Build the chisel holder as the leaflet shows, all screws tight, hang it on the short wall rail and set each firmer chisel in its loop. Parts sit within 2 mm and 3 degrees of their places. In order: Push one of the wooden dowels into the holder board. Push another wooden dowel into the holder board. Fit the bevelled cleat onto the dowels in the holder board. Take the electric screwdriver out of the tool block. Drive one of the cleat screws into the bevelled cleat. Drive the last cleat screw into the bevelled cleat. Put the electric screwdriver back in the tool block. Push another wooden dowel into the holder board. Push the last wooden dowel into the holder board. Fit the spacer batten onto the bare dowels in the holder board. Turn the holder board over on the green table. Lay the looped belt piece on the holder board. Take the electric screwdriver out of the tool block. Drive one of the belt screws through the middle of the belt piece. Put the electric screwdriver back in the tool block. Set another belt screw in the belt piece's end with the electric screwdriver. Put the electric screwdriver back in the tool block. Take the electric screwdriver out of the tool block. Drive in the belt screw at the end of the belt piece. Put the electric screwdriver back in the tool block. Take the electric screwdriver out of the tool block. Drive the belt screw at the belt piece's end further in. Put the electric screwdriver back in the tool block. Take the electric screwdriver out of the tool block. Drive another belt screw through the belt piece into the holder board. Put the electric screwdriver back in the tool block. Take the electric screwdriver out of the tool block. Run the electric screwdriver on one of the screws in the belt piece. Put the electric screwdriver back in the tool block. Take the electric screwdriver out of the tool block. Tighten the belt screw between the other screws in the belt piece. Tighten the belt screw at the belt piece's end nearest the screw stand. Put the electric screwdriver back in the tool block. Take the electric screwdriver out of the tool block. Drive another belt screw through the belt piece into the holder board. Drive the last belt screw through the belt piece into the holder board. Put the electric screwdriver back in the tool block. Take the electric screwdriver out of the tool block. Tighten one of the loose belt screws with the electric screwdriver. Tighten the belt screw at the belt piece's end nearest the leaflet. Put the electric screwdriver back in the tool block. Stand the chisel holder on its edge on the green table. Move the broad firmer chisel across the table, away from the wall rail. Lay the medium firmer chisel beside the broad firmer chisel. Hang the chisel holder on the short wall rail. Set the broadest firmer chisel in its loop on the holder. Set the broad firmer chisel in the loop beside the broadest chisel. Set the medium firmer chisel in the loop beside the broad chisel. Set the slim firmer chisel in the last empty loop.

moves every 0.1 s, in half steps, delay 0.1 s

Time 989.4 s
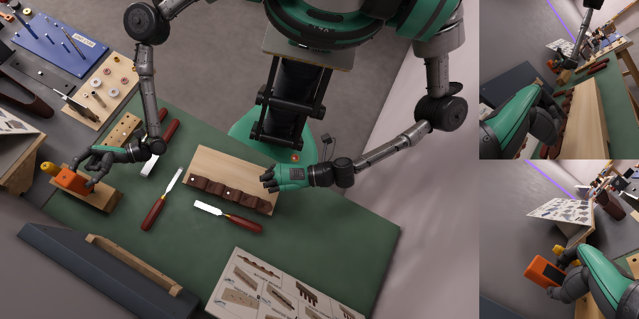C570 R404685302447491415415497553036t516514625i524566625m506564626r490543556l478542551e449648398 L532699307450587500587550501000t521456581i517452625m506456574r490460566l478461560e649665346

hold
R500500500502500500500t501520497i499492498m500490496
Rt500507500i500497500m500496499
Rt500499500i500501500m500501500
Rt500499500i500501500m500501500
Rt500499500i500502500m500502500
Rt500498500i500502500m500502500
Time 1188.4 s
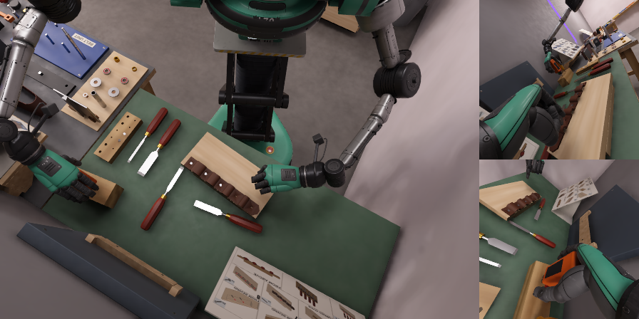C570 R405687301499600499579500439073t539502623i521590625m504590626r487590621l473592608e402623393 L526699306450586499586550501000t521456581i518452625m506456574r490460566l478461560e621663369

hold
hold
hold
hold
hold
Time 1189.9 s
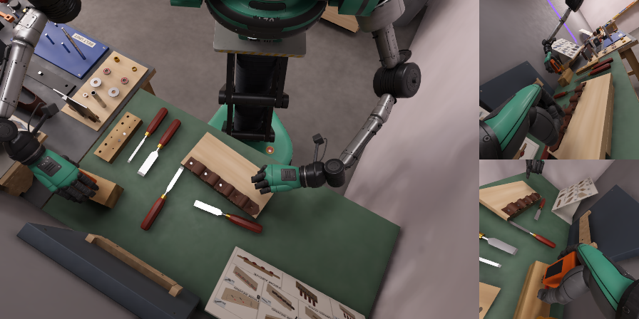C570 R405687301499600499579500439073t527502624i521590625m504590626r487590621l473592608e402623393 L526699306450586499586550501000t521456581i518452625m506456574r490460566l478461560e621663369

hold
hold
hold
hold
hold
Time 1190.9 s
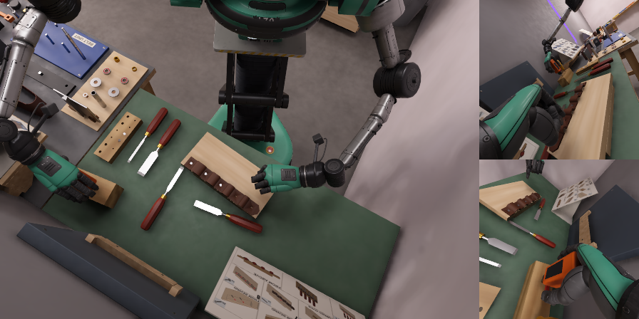C570 R405687301499600499579500439072t523503624i521590625m504590626r487590621l473592608e402623393 L526699306450586499586550501000t521456581i518452625m506456574r490460566l478461560e621663369

hold
hold
hold
hold
hold
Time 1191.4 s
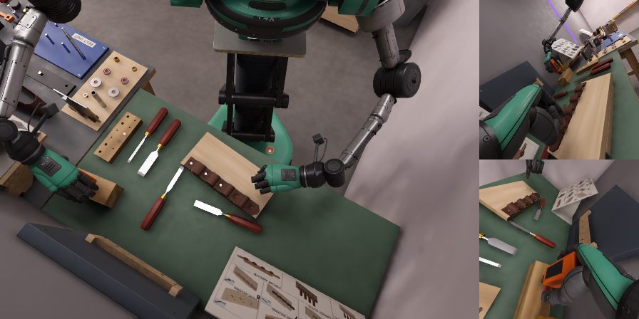C570 R405687301499600499579500439072t523503624i521590625m504590626r487590621l473592608e402623393 L526699306450586499586550501000t521456581i518452625m506456574r490460566l478461560e621663369

hold
hold
hold
hold
hold
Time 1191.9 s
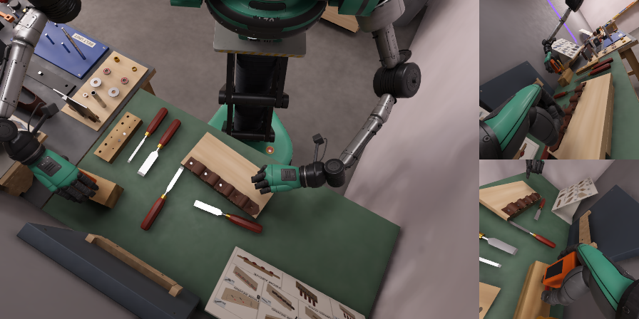C570 R405687301499600499579500439072t523503624i521590625m504590626r487590621l473592608e402623393 L526699306450586499586550501000t521456581i518452625m506456574r490460566l478461560e621663369

hold
hold
hold
hold
hold
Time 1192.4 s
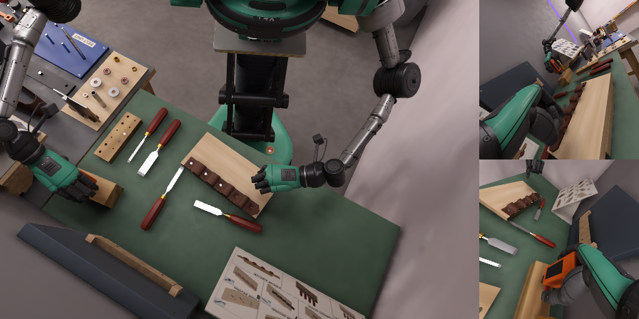C570 R405687301499600499579500439072t523503624i521590625m504590626r487590621l473592608e402623393 L526699306450586499586550501000t521456581i518452625m506456574r490460566l478461560e621663369

hold
hold
hold
hold
hold
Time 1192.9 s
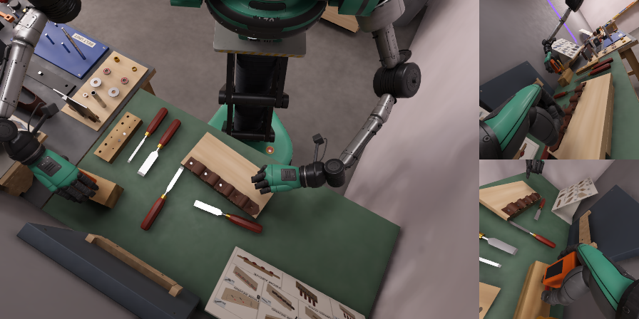C570 R405687301499600499579500439072t523503624i521590625m504590626r487590621l473592608e402623393 L526699306450586499586550501000t521456581i518452625m506456574r490460566l478461560e621663369

hold
hold
hold
hold
hold
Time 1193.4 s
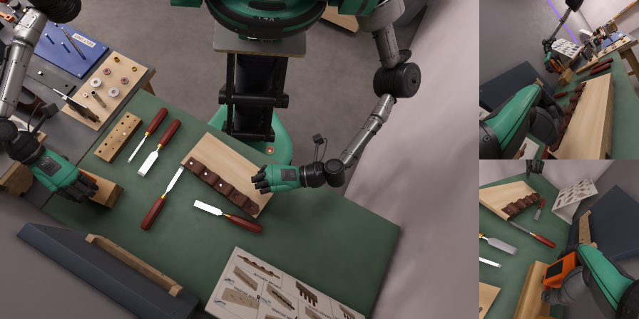C570 R405687301499600499579500439072t523503624i521590625m504590626r487590621l473592608e402623393 L526699306450586499586550501000t521456581i518452625m506456574r490460566l478461560e621663369

hold
hold
hold
hold
hold
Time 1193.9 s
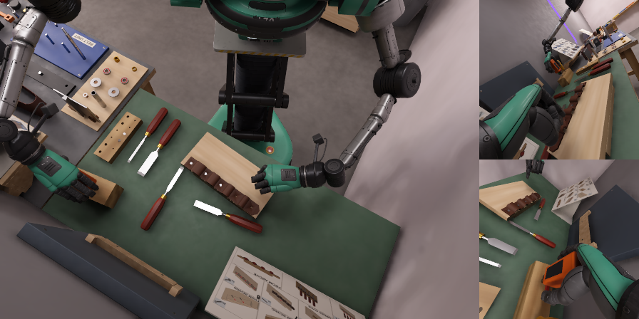C570 R405687301499600499579500439072t523503624i521590625m504590626r487590621l473592608e402623393 L526699306450586499586550501000t521456581i518452625m506456574r490460566l478461560e621663369

hold
hold
hold
hold
Rt501512500i500488500m500488500r500488500
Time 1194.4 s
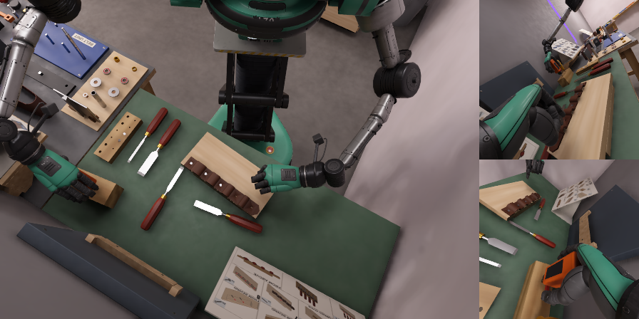C570 R405687301499600499579500439072t523503624i521590625m504590626r487590621l473592608e402623393 L526699306450586499586550501000t521456581i518452625m506456574r490460566l478461560e621663369

Rt501517500i501488501m499489501r500486500
Rt501515500i501489501m499489501r500486500
Ri501490501m500489501r500492500
Ri500489500m500488500
Ri500490500m500488499
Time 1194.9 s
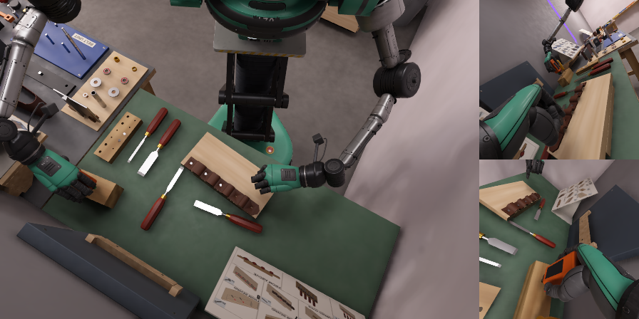C570 R405687301499600499579500439044t524517624i522575626m504577627r487574621l473592608e402623393 L526699306450586499586550501000t521456581i518452625m506456574r490460566l478461560e621663369

Ri499489499m500487498
Ri499488499
hold
Rt500504500i500490499
Rm501490498
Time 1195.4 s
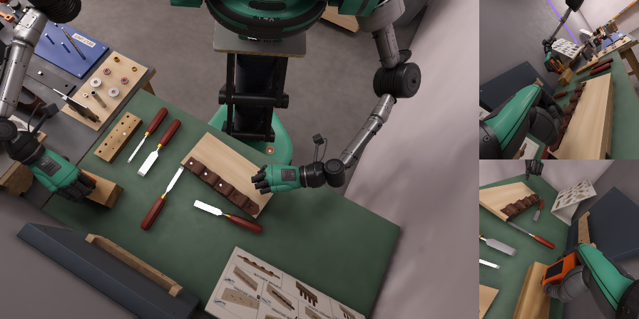C570 R406687301500600498579498439041t524516625i521570628m503573628r487572621l473592608e402623393 L526699306450586499586550501000t521456581i518452625m506456574r490460566l478461560e621663369

hold
hold
hold
hold
hold
